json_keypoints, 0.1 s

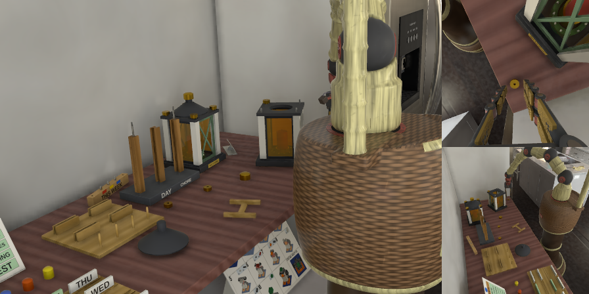R 386 -588 65, 0 0 -100, 96 -28 0, 41. Base. Camera -476 1175 697, 60 -74 -31, -79 -61 -7
{"arm": {"points": [386.1, -588.6, 185.3, 356.9, -579.7, 65.3, 415.2, -597.0, 65.2]}, "base": [0.0, 0.0, 0.000]}

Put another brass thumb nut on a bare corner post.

{"arm": {"points": [384.2, -588.6, 172.4, 355.0, -579.6, 52.4, 413.3, -596.9, 52.4]}, "base": [0.1, 0.1, 0.000]}
